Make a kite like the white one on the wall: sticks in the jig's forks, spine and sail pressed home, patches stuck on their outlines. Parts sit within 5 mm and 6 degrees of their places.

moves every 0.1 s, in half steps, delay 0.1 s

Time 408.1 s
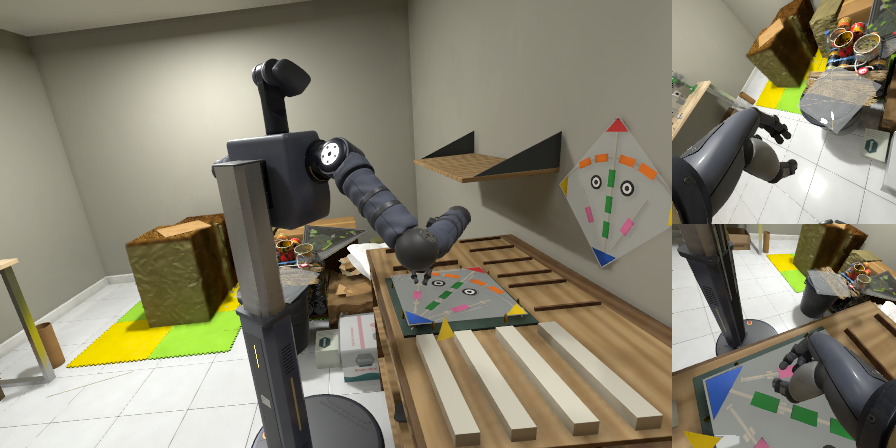C515 R555617485481592465437516576006t515531624i515562625m506544574r490540566l479539560e539566423 L430589651500600500576500435033t515477625i524429626m506429625r490460566l479461559e372527622

R525484432478532490500e476464463
R524484437479528492500e479466468
R520484444481526491500e482468473
R518484452483522491500e484472477
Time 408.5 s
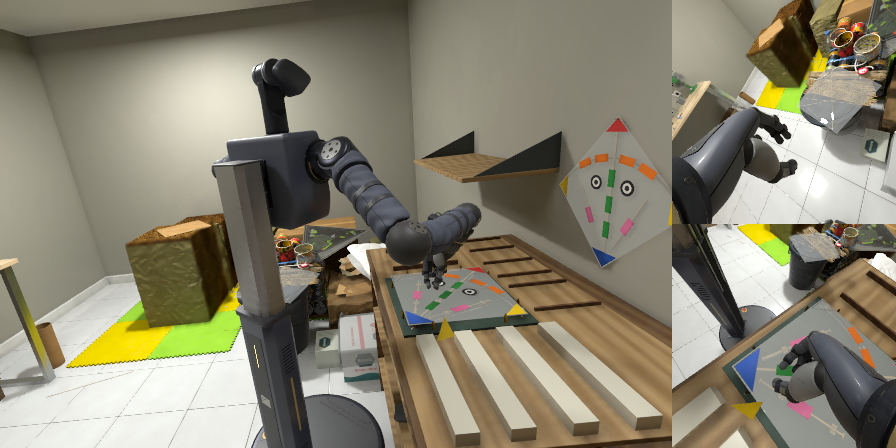C515 R560613469477587456460534586006t515531624i515562625m506544574r490540566l479539560e532557413 L430589651500600500576500435033t515477625i524429626m506429625r490460566l479461559e372527622

R513484460486518492500e489474481
R511486468490514494500e492478486
R509488476491510496500e494484490
R507492484494508497500e496488493
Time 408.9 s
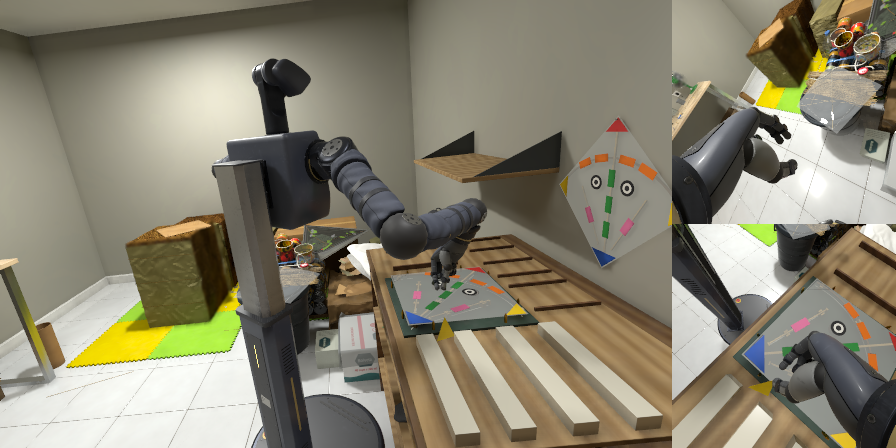C515 R563610462476584451472542586006t515531624i515562625m506544574r490540566l479539560e529553410 L430589651500600500576500435033t515477625i524429626m506429625r490460566l479461559e372527622

R504496491
hold
hold
hold
R502520499
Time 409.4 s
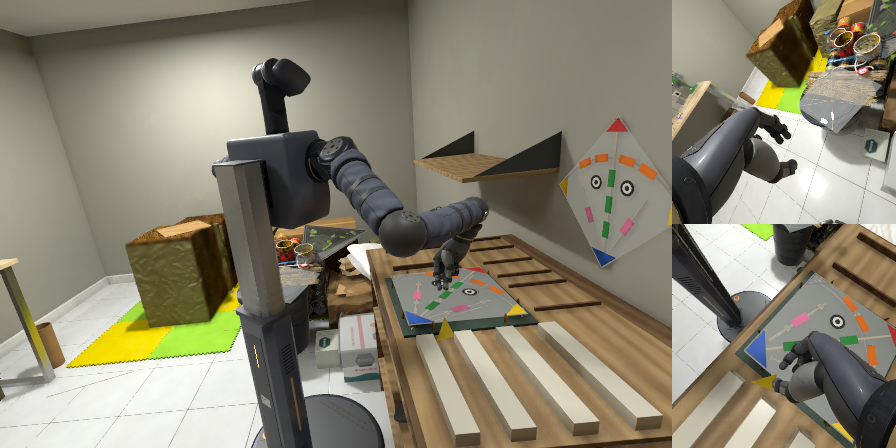C515 R563610460476583450474544586006t515531624i515562625m506544574r490540566l479539560e529552410 L430589651500600500576500435033t515477625i524429626m506429625r490460566l479461559e372527622

R501542497
R501556495
R501560495
R501556495
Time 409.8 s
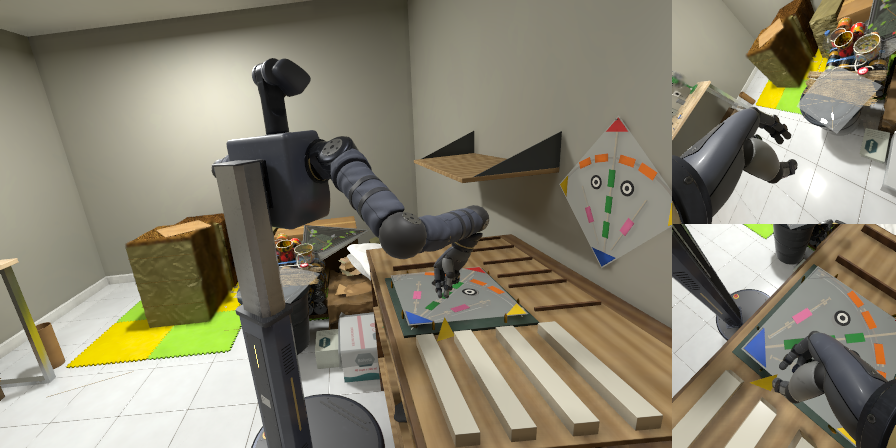C515 R563617460476583450474544586006t515531624i515562625m506544574r490540566l479539560e529554410 L430589651500600500576500435033t515477625i524429626m506429625r490460566l479461559e372527622

R500548496
R501538497
R501526497
R501514497
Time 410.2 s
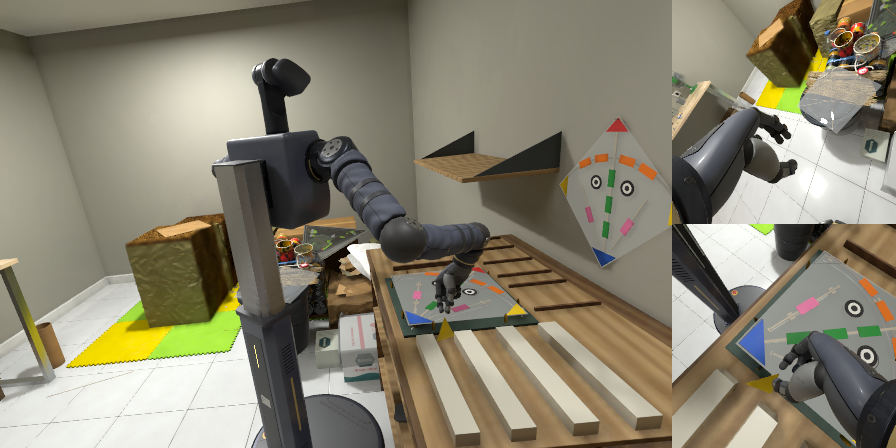C515 R564628459476583450474544586006t515531624i515562625m506544574r490540566l479539560e530556412 L431589651500600500576500435033t515477625i524429626m506429625r490460566l479461559e372527622

hold
hold
hold
R501502497
R501504495
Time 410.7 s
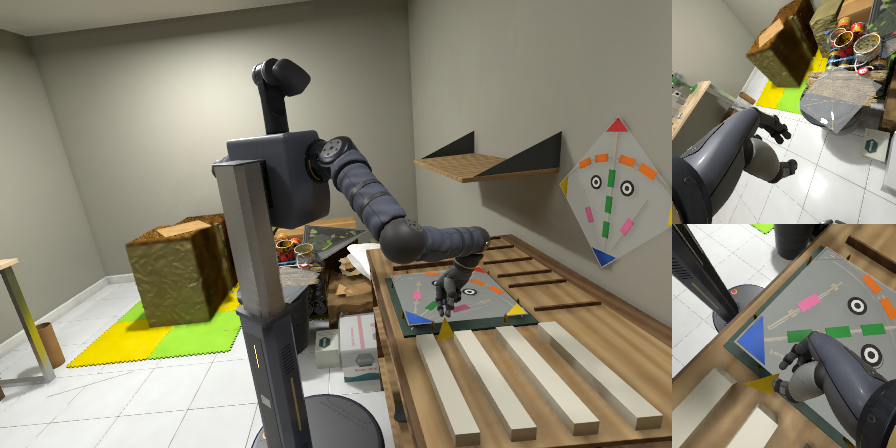C515 R564630459476583450474544586006t515531624i515562625m506544574r490540566l479539560e529557412 L430589651500600500576500435033t515477625i524429626m506429625r490460566l479461559e372527622

R500504493
R502502492
R503498494
R501496495
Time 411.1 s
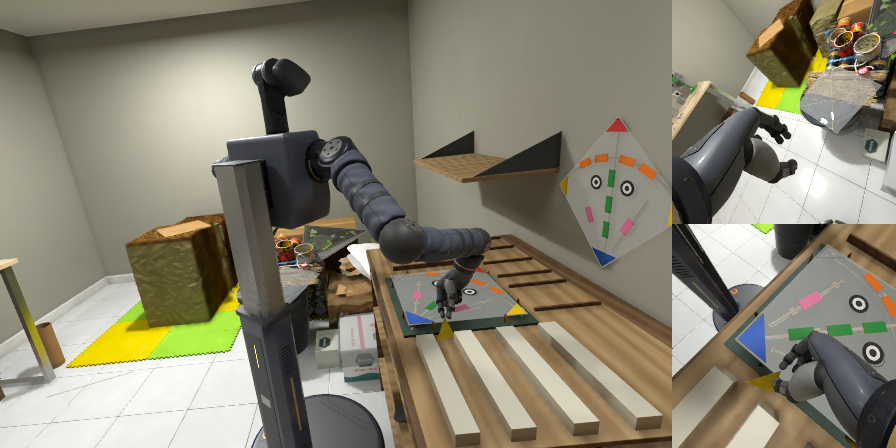C515 R564630457476583451474543586006t515531624i515562625m506544574r490540566l479539560e529557412 L430589651500600500576500435033t515477625i524429626m506429625r490460566l479461559e372527622

R501494495
R500492493
R502492492
R504492491
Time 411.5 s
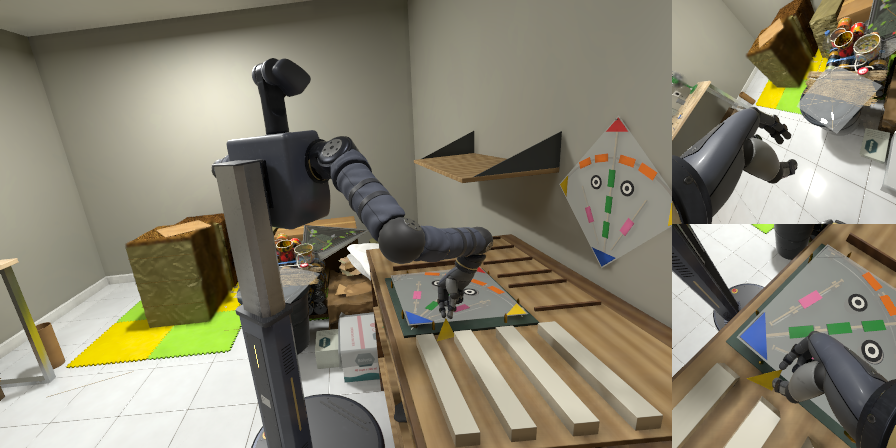C515 R565629456476583450474544586006t515531624i515562625m506544574r490540566l479539560e529556411 L431589651500600500576500435033t515477625i524429626m506429625r490460566l479461559e372527622

R504494491
R503494489
R503494489
R502494492
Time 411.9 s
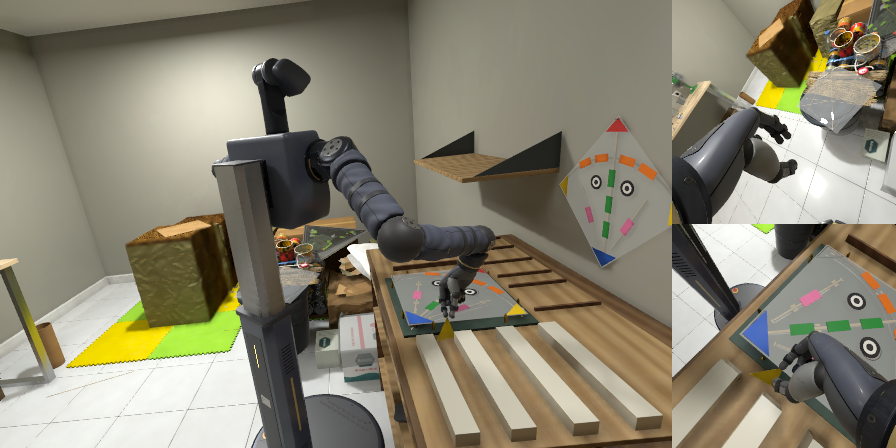C515 R565628454476583451474543586006t515531624i515562625m506544574r490540566l479539560e528555411 L431589651500600500576500435033t515477625i524429626m506429625r490460566l479461559e372527622

R501498495
hold
hold
hold
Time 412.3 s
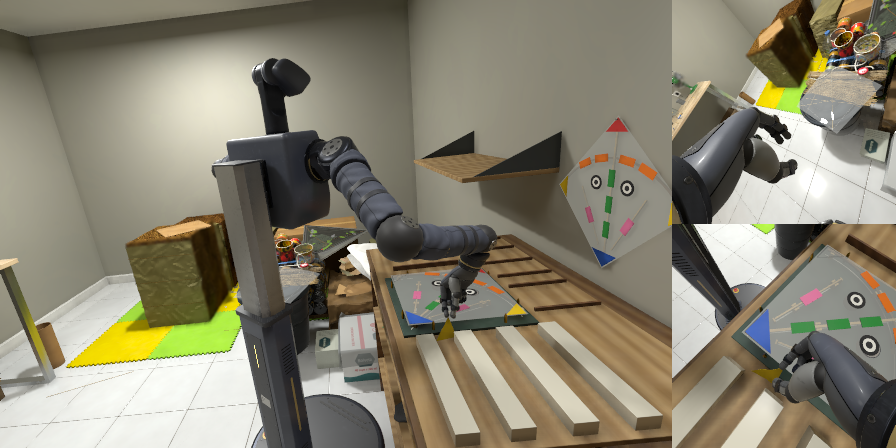C515 R565627453476583451474543586007t515531624i515562625m506544574r490540566l479539560e528555410 L430589651500600500576500435033t515477625i524429626m506429625r490460566l479461559e372527622

hold
Ri500500501
R502500499
hold
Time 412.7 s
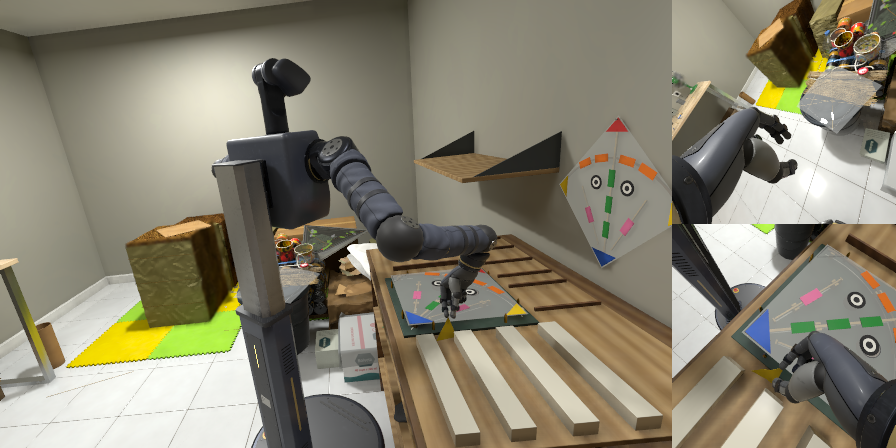C515 R565627453476583450474543586007t515531624i515563625m506544574r490540566l479539560e528555410 L430589651500600500576500435033t515477625i524429626m506429625r490460566l479461559e372527622

Ri500499500
hold
hold
R502500499499498498500i500499499
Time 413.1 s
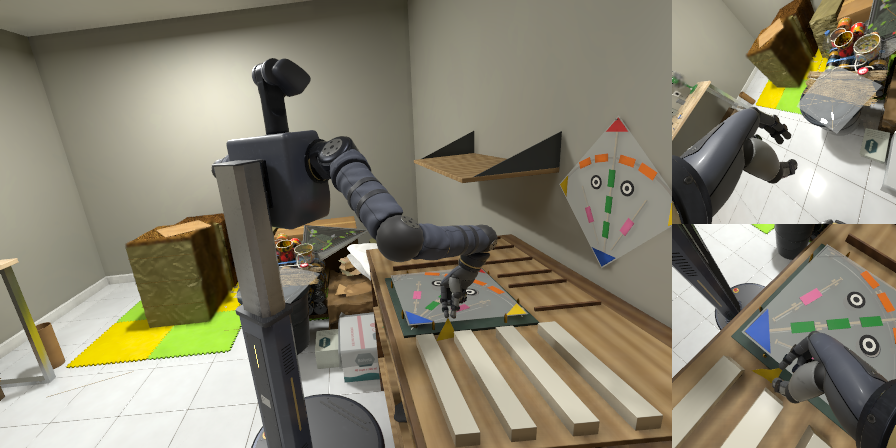C515 R566627453476583450474543586007t515531624i515563626m506543574r490540566l479539560e528555410 L430589651500600500576500435033t515477625i524429626m506429625r490460566l479461559e372527622

R499496498500496496500
R499494498499496494500i499499499
R499492498500496493500e485508497
R497490499499494491500e478514499
